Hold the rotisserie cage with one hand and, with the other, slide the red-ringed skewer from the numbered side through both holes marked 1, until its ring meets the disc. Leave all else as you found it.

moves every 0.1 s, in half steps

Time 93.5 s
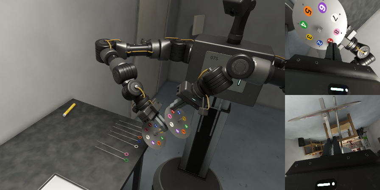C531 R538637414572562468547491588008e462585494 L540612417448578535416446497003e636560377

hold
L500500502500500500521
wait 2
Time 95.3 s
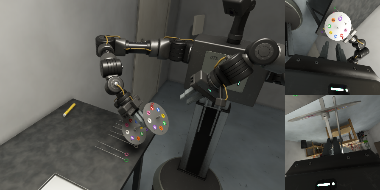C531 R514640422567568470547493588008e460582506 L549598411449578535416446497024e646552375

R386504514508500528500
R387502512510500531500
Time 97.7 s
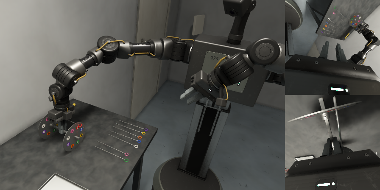C531 R421667433496599491546510588008e466579482 L549598411449578535416446497024e646552376

hold
R500502500500500500510
R500502500500500500504
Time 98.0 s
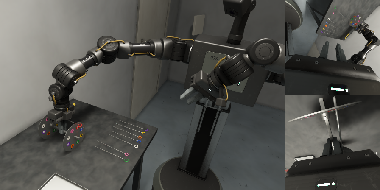C531 R421667433496600491546510588008e466579481 L549598411449578535416446497024e646552376

hold
hold
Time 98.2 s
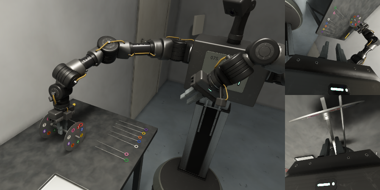C531 R421668433496600491546510588014e466579481 L549598411449578535416446497024e646552376

R500500500
hold
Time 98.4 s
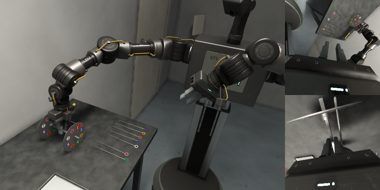C531 R421668433496600491546510588012e466579481 L549598411449578535416446497024e646552376

R502494502
R499470504
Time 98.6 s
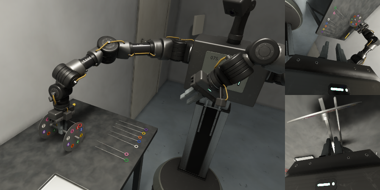C531 R421667433496600491546510588012e466579482 L549598411449578535416446497024e646552376

R499442506
R500424508
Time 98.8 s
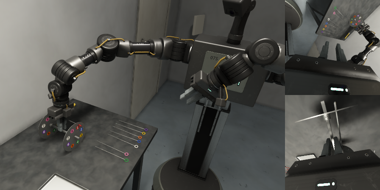C531 R420662434496599491546510588012e465576483 L549598411449578535416446497024e646552376

R502422511
R500432510
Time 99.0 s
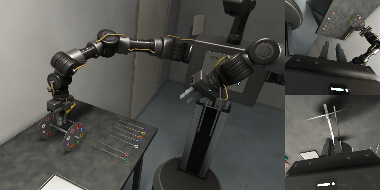C531 R420654435495599491546510588012e465571485 L549598411449578535416446497024e646552376

R500446508
R499468504
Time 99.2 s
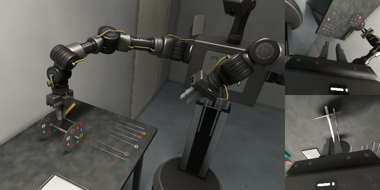C531 R420648436496599491546510588012e465568486 L549598411449578535416446497024e646552376

hold
hold
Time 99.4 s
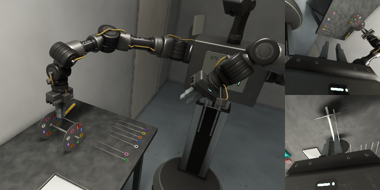C531 R420647436496599491546510588012e465567486 L549598411449578535416446497024e646552376

hold
hold
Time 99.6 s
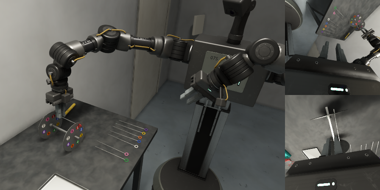C531 R420647436496600491546510588012e465567486 L549598411449578535416446497024e646552376

R509480504500500500540
R519460508500500500540
